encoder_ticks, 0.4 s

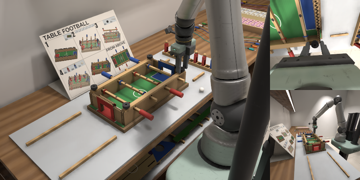R joints 17 14 -21 121 7 47 141, 371 -241 116, 0 0 -100, -6 -100 0, 37. Torso joints 429. Base. Camera -189 637 715, 57 -59 -57, -74 -67 -4
2242,2208,1804,3419,2129,2578,3651,37,429,0,0,2048

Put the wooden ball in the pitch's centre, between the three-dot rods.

2240,2196,1801,3415,2123,2593,3654,34,429,0,0,2048
